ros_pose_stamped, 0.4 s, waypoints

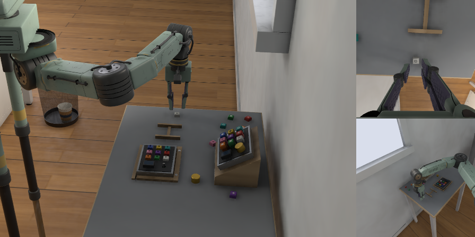R 664 71 850, 0 1 -100, -100 7 0, 28. Base. Camera 603 -1417 1694, 4 85 -52, 100 -3 2
pose: {position: {x: 0.6644, y: 0.0707, z: 0.8503}, orientation: {x: -0.681, y: 0.733, z: 0.003, w: 0.002}}
gripper: {position: 0.0283}
base: {forward: 0.0000, left: 0.0000, turn_left: 0.000}

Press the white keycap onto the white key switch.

pose: {position: {x: 0.6641, y: 0.0702, z: 0.8251}, orientation: {x: -0.693, y: 0.720, z: 0.003, w: 0.002}}
base: {forward: -0.0001, left: 0.0000, turn_left: 0.000}
